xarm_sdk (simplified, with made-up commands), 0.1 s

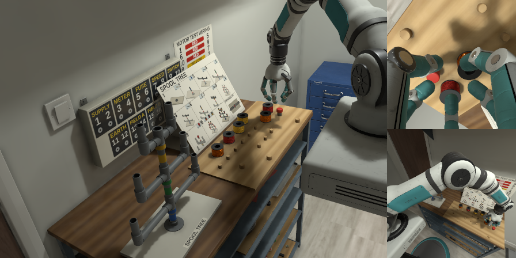R 482 -494 127, 0 1 -100, 98 -18 0, 42, tips 0 -29 147, 28 -9 146, 17 23 147, -17 24 146, -28 -9 147. Base. Camera 12 757 767, 51 -70 -50, -84 -54 -10
arm.set_servo_cartesian([481.5, -494.4, 127.4, 179.8, -0.3, 79.8])
arm.set_gripper_position(228)
arm.move_thumb(0.0, -29.2, 146.6)
arm.move_index(27.9, -9.3, 146.4)
arm.move_middle(17.0, 23.5, 146.7)
arm.move_ring(-17.3, 23.9, 146.4)
arm.move_little(-27.9, -9.2, 146.8)
base.move(0.0, 0.0, 0.0)

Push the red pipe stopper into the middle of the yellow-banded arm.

arm.set_servo_cartesian([487.0, -539.1, 123.0, 179.9, -0.4, 81.8])
arm.set_gripper_position(227)
arm.move_index(27.5, -9.1, 146.5)
arm.move_middle(17.8, 23.7, 146.7)
arm.move_ring(-17.3, 23.3, 147.1)
arm.move_little(-27.5, -9.3, 146.9)
